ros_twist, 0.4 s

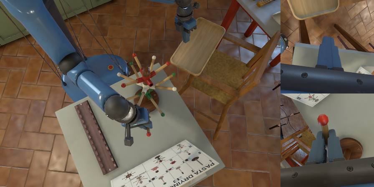R 567 -421 1033, 42 10 -90, -83 -37 -42, 10. L 626 57 977, 25 -16 -95, 77 -56 30, 0. Base. Camera 620 -616 1859, -13 35 -93, 96 29 -3

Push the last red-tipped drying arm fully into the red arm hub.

right_twist: {linear: {x: 0.038, y: 0.137, z: 0.103}, angular: {x: -0.25, y: -0.31, z: 0.61}}
right_gripper: {position: 0.008}
left_twist: {linear: {x: 0.000, y: 0.000, z: 0.000}, angular: {x: 0.00, y: 0.00, z: 0.00}}
left_gripper: {position: 0.000}
cmd_vel: {linear: {x: 0.000, y: 0.000}, angular: {z: 0.000}}
